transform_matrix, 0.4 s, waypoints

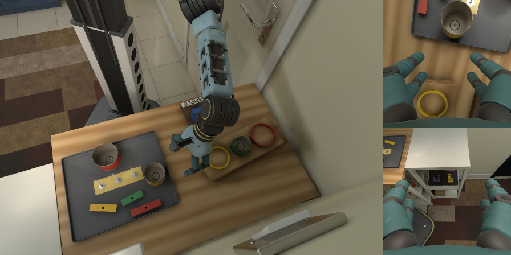R 391 -289 248, 60 47 -65, 59 -81 -5, 112, tips 19 -66 131, 19 66 131, -19 66 131, -19 -66 131. L 331 475 98, 26 -25 -93, -69 -73 1, 68, tips 18 42 131, 19 -42 131, -19 -42 131, -19 42 131. Base. Camera 546 514 734, -45 -7 -89, -27 96 6
right matrix: 0.542 0.591 0.598 0.391 0.354 -0.806 0.475 -0.289 0.762 -0.046 -0.646 0.248; gripper: 0.112; thumb: 0.019 -0.066 0.131; index: 0.019 0.066 0.131; middle: -0.019 0.066 0.131; ring: -0.019 -0.066 0.131
left matrix: 0.680 -0.687 0.256 0.331 -0.640 -0.726 -0.251 0.475 0.358 0.006 -0.934 0.098; gripper: 0.068; thumb: 0.018 0.042 0.131; index: 0.019 -0.042 0.131; middle: -0.019 -0.042 0.131; ring: -0.019 0.042 0.131
base: 0.000 0.000 0.000

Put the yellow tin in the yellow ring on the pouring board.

right matrix: 0.542 0.591 0.597 0.391 0.354 -0.805 0.475 -0.289 0.762 -0.046 -0.646 0.248
left matrix: 0.536 -0.813 0.229 0.378 -0.747 -0.583 -0.320 0.406 0.393 0.000 -0.919 0.078; gripper: 0.069; thumb: 0.018 0.043 0.131; index: 0.019 -0.043 0.131; middle: -0.019 -0.043 0.131; ring: -0.019 0.043 0.131
